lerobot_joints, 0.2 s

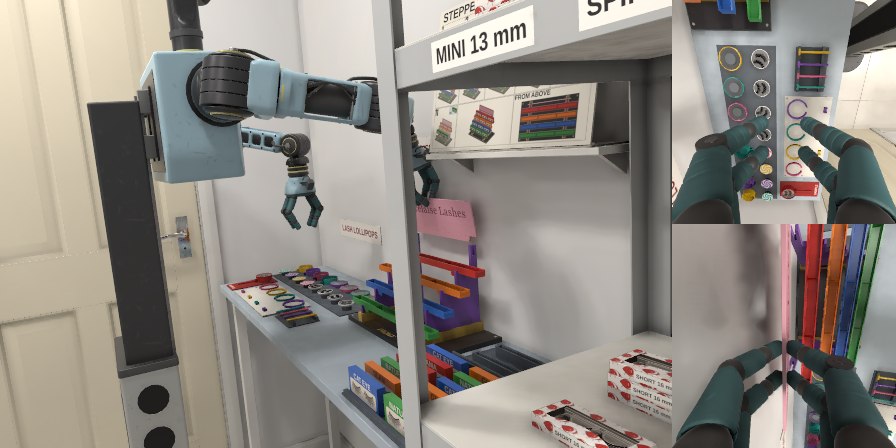R joints 79 9 -82 69 -117 85 60, 580 -8 302, 26 -3 -97, -97 0 -26, 0, tips 19 -6 131, 19 9 131, -19 9 130, -19 -7 130. L joints 75 78 -94 126 -104 77 -130, 369 294 245, 1 0 -100, -100 -1 -1, 32, tips 19 24 131, 19 -24 132, -19 -25 132, -19 24 131. Torso joints 900. Base. Camera -145 -1118 451, 39 91 -14, 91 -41 -9
{"right_j1.pos": 78.5, "right_j2.pos": 8.7, "right_j3.pos": -81.9, "right_j4.pos": 68.9, "right_j5.pos": -116.8, "right_j6.pos": 85.5, "right_j7.pos": 59.7, "right_grip.pos": 0, "right_thumb_x.pos": 18.7, "right_thumb_y.pos": -6.5, "right_thumb_z.pos": 130.7, "right_index_x.pos": 18.6, "right_index_y.pos": 8.8, "right_index_z.pos": 131.3, "right_middle_x.pos": -18.6, "right_middle_y.pos": 8.7, "right_middle_z.pos": 130.2, "right_ring_x.pos": -18.6, "right_ring_y.pos": -6.6, "right_ring_z.pos": 130.3, "left_j1.pos": 75.2, "left_j2.pos": 78.2, "left_j3.pos": -93.9, "left_j4.pos": 125.9, "left_j5.pos": -103.9, "left_j6.pos": 76.6, "left_j7.pos": -130.3, "left_grip.pos": 29, "left_thumb_x.pos": 18.6, "left_thumb_y.pos": 24.2, "left_thumb_z.pos": 130.8, "left_index_x.pos": 18.6, "left_index_y.pos": -23.8, "left_index_z.pos": 131.5, "left_middle_x.pos": -18.6, "left_middle_y.pos": -24.5, "left_middle_z.pos": 131.6, "left_ring_x.pos": -18.6, "left_ring_y.pos": 24.0, "left_ring_z.pos": 131.3, "t1.pos": 900.4, "forward.pos": 0.0, "left.pos": 0.0, "turn_left.pos": 0.0}

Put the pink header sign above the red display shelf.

{"right_j1.pos": 78.4, "right_j2.pos": 8.9, "right_j3.pos": -82.0, "right_j4.pos": 69.2, "right_j5.pos": -116.9, "right_j6.pos": 85.5, "right_j7.pos": 59.8, "right_grip.pos": 0, "right_thumb_x.pos": 18.7, "right_thumb_y.pos": 0.6, "right_thumb_z.pos": 127.3, "right_index_x.pos": 18.6, "right_index_y.pos": -6.1, "right_index_z.pos": 124.3, "right_middle_x.pos": -18.6, "right_middle_y.pos": -2.5, "right_middle_z.pos": 125.2, "right_ring_x.pos": -18.6, "right_ring_y.pos": 3.6, "right_ring_z.pos": 125.5, "left_j1.pos": 75.2, "left_j2.pos": 78.3, "left_j3.pos": -93.9, "left_j4.pos": 125.9, "left_j5.pos": -103.9, "left_j6.pos": 76.6, "left_j7.pos": -130.3, "left_grip.pos": 28, "left_thumb_x.pos": 18.5, "left_thumb_y.pos": 24.3, "left_thumb_z.pos": 130.7, "left_index_x.pos": 18.6, "left_index_y.pos": -23.7, "left_index_z.pos": 131.6, "left_middle_x.pos": -18.6, "left_middle_y.pos": -24.4, "left_middle_z.pos": 131.6, "left_ring_x.pos": -18.6, "left_ring_y.pos": 23.9, "left_ring_z.pos": 131.3, "t1.pos": 900.4, "forward.pos": 0.1, "left.pos": 0.0, "turn_left.pos": 0.0}
